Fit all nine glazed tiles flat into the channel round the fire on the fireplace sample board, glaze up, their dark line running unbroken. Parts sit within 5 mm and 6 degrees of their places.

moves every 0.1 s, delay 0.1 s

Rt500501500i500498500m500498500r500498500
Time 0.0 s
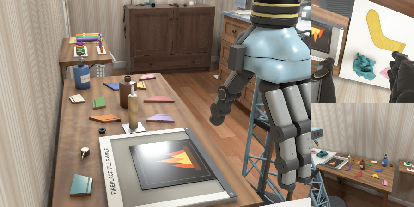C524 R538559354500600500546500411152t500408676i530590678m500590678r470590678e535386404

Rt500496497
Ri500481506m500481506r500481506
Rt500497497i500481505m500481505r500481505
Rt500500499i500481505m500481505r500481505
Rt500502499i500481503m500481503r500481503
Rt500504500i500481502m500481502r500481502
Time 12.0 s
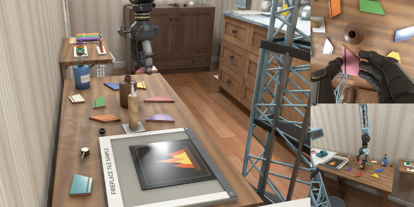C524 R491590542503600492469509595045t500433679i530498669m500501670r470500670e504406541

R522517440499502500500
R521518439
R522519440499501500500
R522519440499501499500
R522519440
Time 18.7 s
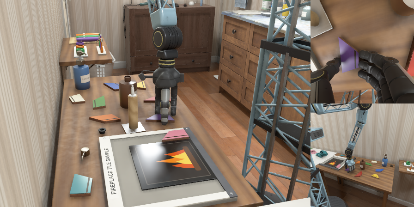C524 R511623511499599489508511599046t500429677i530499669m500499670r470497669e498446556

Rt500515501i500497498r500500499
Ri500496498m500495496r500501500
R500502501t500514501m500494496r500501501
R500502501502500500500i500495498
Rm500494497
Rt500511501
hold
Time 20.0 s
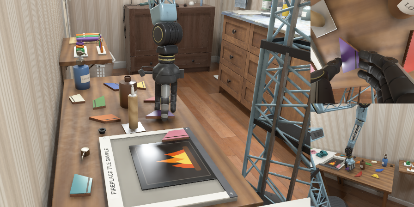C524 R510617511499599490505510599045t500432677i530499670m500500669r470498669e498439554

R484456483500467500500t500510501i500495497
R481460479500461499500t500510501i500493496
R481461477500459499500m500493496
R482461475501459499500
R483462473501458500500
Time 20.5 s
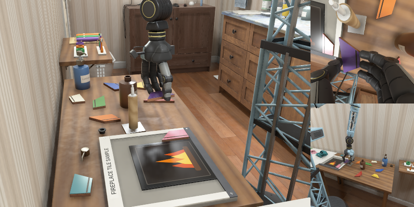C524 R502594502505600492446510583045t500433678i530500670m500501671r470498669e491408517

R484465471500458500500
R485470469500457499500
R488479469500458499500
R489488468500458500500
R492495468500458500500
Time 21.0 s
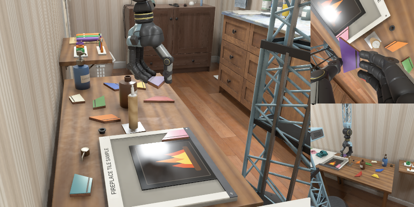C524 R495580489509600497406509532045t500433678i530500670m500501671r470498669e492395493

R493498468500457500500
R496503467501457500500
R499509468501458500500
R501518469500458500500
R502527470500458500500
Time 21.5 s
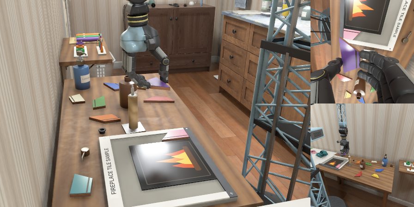C524 R492581472508600505412510453045t500433678i530500670m500501671r470498669e491397464

R503534472500458500500
R505537473500458500500
R507538475500458500500
R507538477500458501500
R507537480500460501500
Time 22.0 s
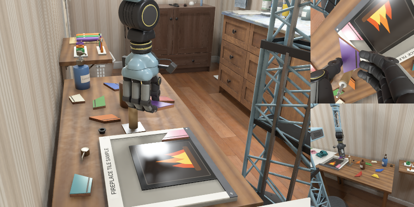C524 R493596460504600508460509409045t500433678i530500670m500501671r470498669e488412440

R507536483501464501500
R506531488501472500500
R504524492500481500500
R502514496500490501500
R501506500500496501500
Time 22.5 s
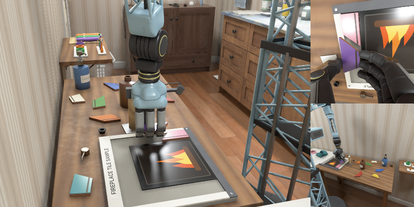C524 R496613452499600509516509402045t500433678i530500670m500501671r470498669e495434411

hold
hold
hold
R503504501
R505507502e499509498
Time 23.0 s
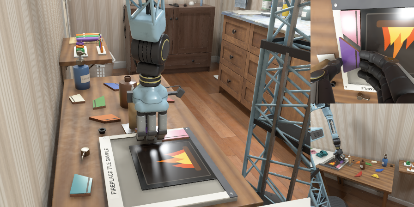C524 R496614452498600509518509402045t500433678i530500670m500501671r470498669e495436409

R505510502
R502509501
R503507500
R504503501
hold
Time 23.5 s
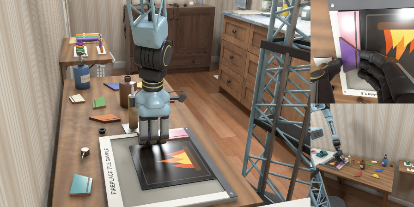C524 R498619452498600509518509402045t500433678i530500669m500501671r470498669e495440408

hold
R500500500
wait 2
Rt500490498i500503502m500499501r500503502
Rt500488498i500504503m500498501
Rt500488497r500503503
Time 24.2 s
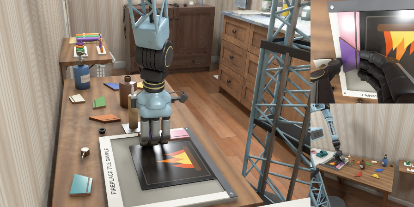C524 R498619452498600509518509402048t500430677i530501670m500501671r470499670e495441407

Rt500489497m500500501r500502502
Rt500495499i500499500m500501501
Ri500499499
Rt500500501m500501500
Rt500500501i500499499m500501500
Rt500499501
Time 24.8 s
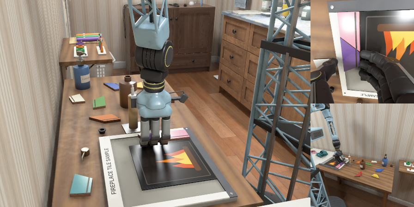C524 R498619452498600509518509402060t500418675i530502671m500502672r470501672e495440407

Rt500498500
Rt500497500i500500501
Rt500499500
Rt500501500
R499496499500499500500
R496490498
R487483495
R475478490
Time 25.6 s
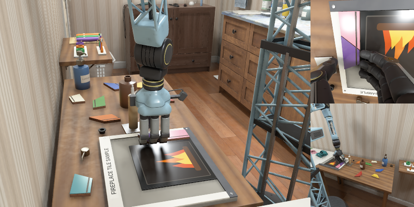C524 R496615452498600509518510402060t500418676i530502672m500502672r470501672e495436409

R459479486500499500500
R447483487500498500500
R442488498500498500500
R446489514500497500500
R455490532499497500500
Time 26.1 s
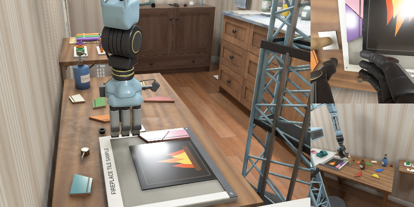C524 R475608448498599510521510403060t500418676i530502672m500502672r470501672e489425427

R468490547499497500500
R478491559499497500500
R486491564500497500500
R489494563500497500500
R488501557500497500500
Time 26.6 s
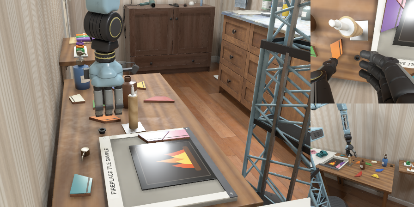C524 R462603477498600509527509404060t500418676i530502672m500502672r470501672e479419466

R486512547
R488527531500499500500
R492535517500499500500
R496531506
R498520502
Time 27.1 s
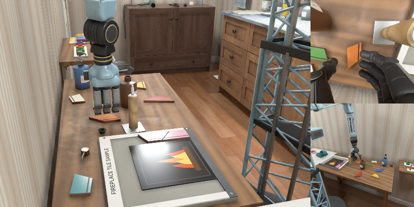C524 R457615492498600509530509405060t500418675i530502672m500502672r470501672e474431480

R499509500
hold
hold
hold
R502504500
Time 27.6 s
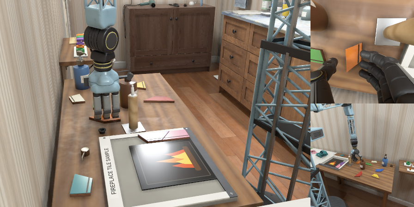C524 R457617492498600509529509405060t500418675i530502672m500502672r470501672e474434478

R504508499
R503512499
R501513499
R501512499
R501509500
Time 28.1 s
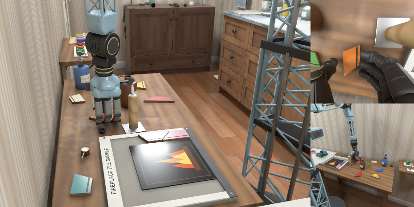C524 R458622492498600509529509405060t500418675i530502672m500502672r470501672e473439475

R500505500
hold
Rm500502501r500502501
Ri500501501m500503501r500503501
Rm500503502r500504502
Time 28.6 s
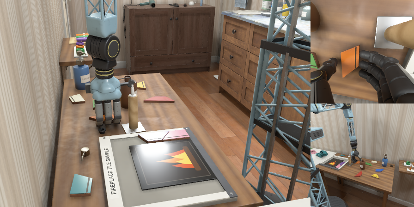C524 R458623492497600509529509405060t500418675i530502672m500501672r470501672e472440474

Rt500514503m500502501r500502501
Ri500495497m500496497r500496497
Rt500514503i500494497m500495497r500495497
Rt500513502i500493496m500493496r500493496
Rt500515502i500495497m500495497r500497498
Ri500497497r500500499
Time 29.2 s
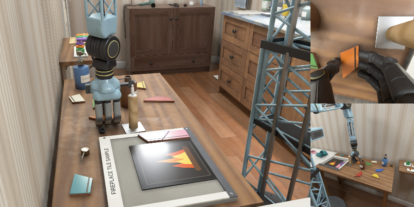C524 R457623492497600509529510405046t500429678i530498670m500499670r470497669e472440473

hold
Ri500498498m500496497r500502501
Rm500495497
Ri500497498
hold
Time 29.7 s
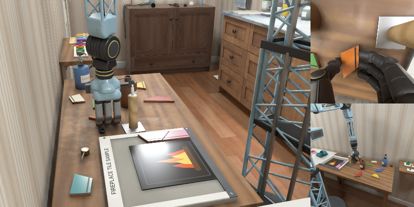C524 R457623492497599510529510405045t500431678i530499669m500499669r470498669e472440473

hold
R501494498
R500485496
R498471492
R497462485
R496464469500502500500
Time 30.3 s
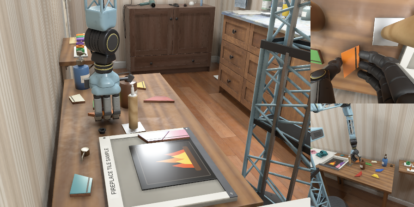C524 R457616490497600509529510405045t500432679i530499669m500500670r470498669e474435474

R499475453
R510490444500503500500
R523500446500503500500
R535505454500504500500
R538505461500503500500
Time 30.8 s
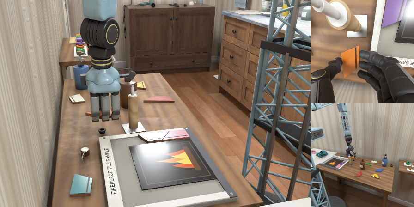C524 R463608465497600509524509403045t500432679i530499669m500500670r470498669e480425452

R540507466500503499500
R539510467500502499500
R533512470500502500500e518513449
R523511477
R513509487501501500500
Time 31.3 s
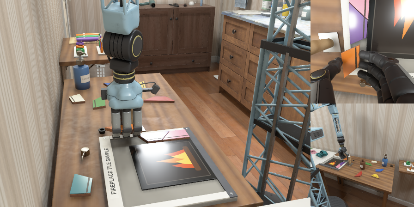C524 R479612450498600509521509403045t500432679i530499669m500500670r470498669e486429428

R505505495
hold
hold
hold
R500503500499501500500
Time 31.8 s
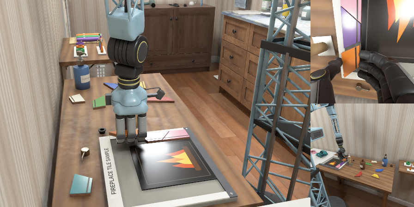C524 R481614448498600510520510403045t500432679i530499669m500500670r470498669e489431422

R501506500
R501509501500501500500
R502509501
R503506500
R504503501
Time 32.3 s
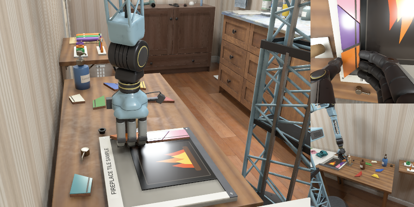C524 R482618448498600509519509402045t500432679i530499669m500500670r470498669e488435421

hold
hold
hold
Rt500491498i500503502m500503502r500503502
Rt500488497
Rt500488497i500504503m500504503r500503503
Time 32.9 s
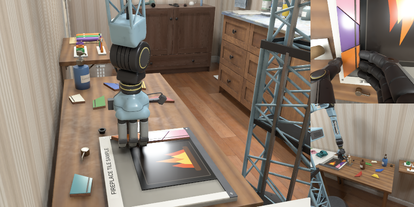C524 R483618448498600509519509402048t500430678i530501670m500501671r470499670e488436421

R500500500t500489497i500502502m500502502r500502502
Rt500494499i500500501m500500501
Rm500498500
Rt500498500m500498499
Rt500500501
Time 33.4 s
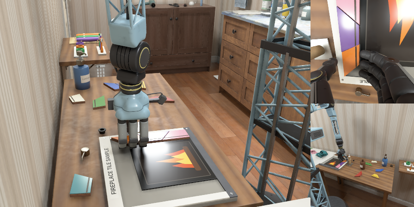C524 R483618448498600509519510402062t500417675i530502672m500502673r470501672e488436421

Rt500501500
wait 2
R497493501
R492486504500501500500
R479479510500504500500
R467479517500506500500
R457483523500508500500
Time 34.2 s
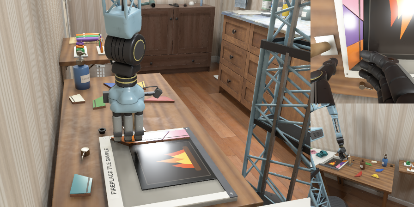C524 R475612452498600510514510402060t500418676i530502672m500502672r470501672e485428432

R454489527500509500500
R453492533500511500500e481494568
R452492540499512500500e484497569
R454492549499514500500e487500570
R460492556499516500500e491501568
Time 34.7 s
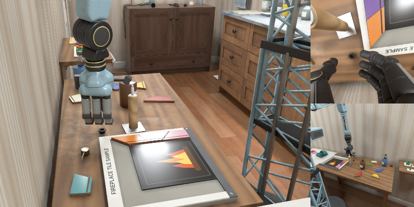C524 R453607470500600510495510401060t500418676i530502672m500502672r470501672e477425465

R469494561500517500500e495502565
R477495564500517500500e498503561
R485496567500516500500
R493497569500516501500
R500499569500516501500
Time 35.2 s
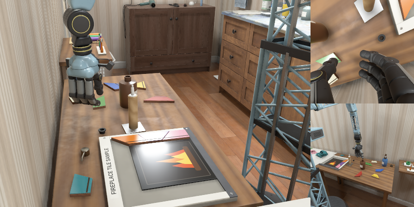C524 R443605499503600509470510405060t500418676i530502672m500502672r470501672e477426490

R504501568500516500500
R506502568500516500500
R508503568500516500500
R509504569500516500500
R509506569500515500500
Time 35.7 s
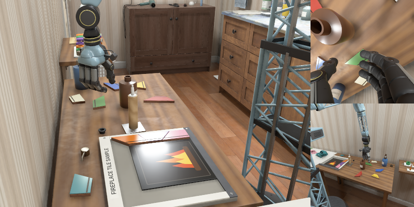C524 R446605533506600508445509417060t500418676i530502672m500502672r470501672e481428516

R507508569500515500500
R504509569501516500500
R501512565501516501500
R497516558500514501500
R496519545500510500500
